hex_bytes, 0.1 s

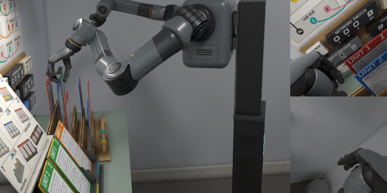R -295 332 2141, 0 100 0, -75 0 66, 96, tips 17 -13 122, 29 106 123, 6 107 125, -18 107 121. L -349 378 1580, -1 100 3, 100 1 8, 14, tips 17 -31 124, 25 -63 124, 6 -62 124, -13 -40 67. Base. Camera 689, -1 28 96, 100 4 0

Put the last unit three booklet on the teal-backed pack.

8008008008008008000008008008008008008008008008008008008009317F87E38538027F3D89800800800800800800800800800800800800800800800
